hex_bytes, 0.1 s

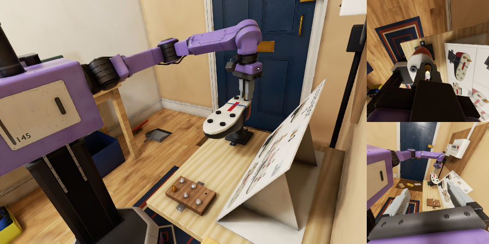R -362 120 295, 67 15 73, 71 -41 -57, 94. L 191 327 707, 0 100 0, 49 0 -87, 16. Camera 1293, -7 50 86, 99 14 0

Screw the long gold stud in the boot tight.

8008008008008008000007FE8018058017FE80BB16
